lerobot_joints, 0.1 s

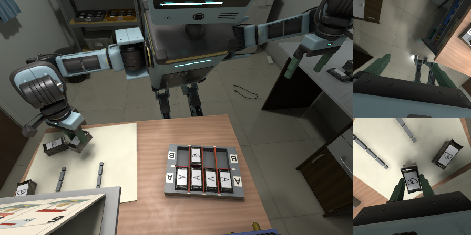R joints 127 92 -73 115 -82 107 -121, 383 -498 94, 1 0 -100, -58 -81 0, 38. L joints 161 54 -89 103 -62 113 -125, 449 293 249, 0 0 -100, 0 -100 0, 110. Torso joints 264. Base. Camera 810 -266 595, -63 19 -76, 29 96 0
{"right_j1.pos": 127.3, "right_j2.pos": 92.5, "right_j3.pos": -73.0, "right_j4.pos": 114.7, "right_j5.pos": -82.4, "right_j6.pos": 106.7, "right_j7.pos": -121.2, "right_grip.pos": 35, "left_j1.pos": 160.8, "left_j2.pos": 54.4, "left_j3.pos": -89.5, "left_j4.pos": 103.2, "left_j5.pos": -61.9, "left_j6.pos": 112.7, "left_j7.pos": -125.3, "left_grip.pos": 100, "t1.pos": 263.6, "forward.pos": 0.0, "left.pos": 0.0, "turn_left.pos": 0.0}

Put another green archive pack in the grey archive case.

{"right_j1.pos": 127.8, "right_j2.pos": 86.4, "right_j3.pos": -70.9, "right_j4.pos": 116.0, "right_j5.pos": -80.5, "right_j6.pos": 108.8, "right_j7.pos": -114.6, "right_grip.pos": 32, "left_j1.pos": 160.5, "left_j2.pos": 54.5, "left_j3.pos": -89.6, "left_j4.pos": 103.4, "left_j5.pos": -62.1, "left_j6.pos": 112.4, "left_j7.pos": -125.4, "left_grip.pos": 100, "t1.pos": 265.7, "forward.pos": -0.1, "left.pos": -0.2, "turn_left.pos": 0.0}
